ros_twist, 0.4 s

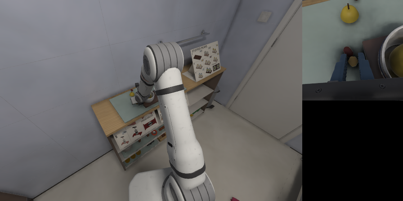R 653 144 838, 59 19 -79, 30 -96 -1, 20. Camera 4 137 1472, 71 -11 -70, -16 -99 0

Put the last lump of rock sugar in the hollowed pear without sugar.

twist: {linear: {x: 0.000, y: 0.000, z: 0.060}, angular: {x: 0.00, y: 0.00, z: 0.00}}
gripper: {position: 0.017}
